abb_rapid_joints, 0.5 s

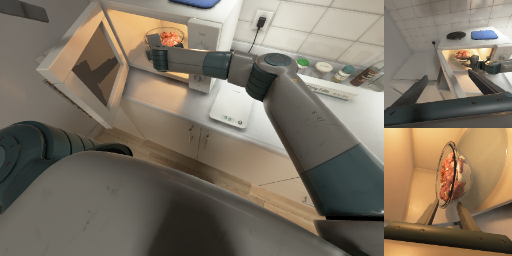R joints 84 -21 -96 72 -161 50 -10, 637 458 132, 66 66 -35, -25 -24 -94, 58. L joints 101 120 -35 143 105 -85 -141, 283 516 377, 83 17 -53, 20 -98 -1, 128. Torso joints 634. Camera 113 30 491, 45 19 -87, 39 -92 0
T_ROB_R: MoveAbsJ [84.5,-21.4,-96.0,72.2,-161.5,49.9,-10.2], vmax, fine, tool0;
T_ROB_R: g_MoveTo 57.8;
T_ROB_L: MoveAbsJ [100.8,120.4,-34.5,143.4,104.5,-85.4,-141.5], vmax, fine, tool0;
T_ROB_L: g_MoveTo 128.0;
Set_torso [633.7];

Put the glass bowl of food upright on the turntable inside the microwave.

T_ROB_R: MoveAbsJ [84.6,-21.7,-96.0,66.8,-160.5,45.5,-12.1], vmax, fine, tool0;
T_ROB_R: g_MoveTo 57.6;
T_ROB_L: MoveAbsJ [100.8,120.4,-34.4,143.4,104.6,-85.4,-141.5], vmax, fine, tool0;
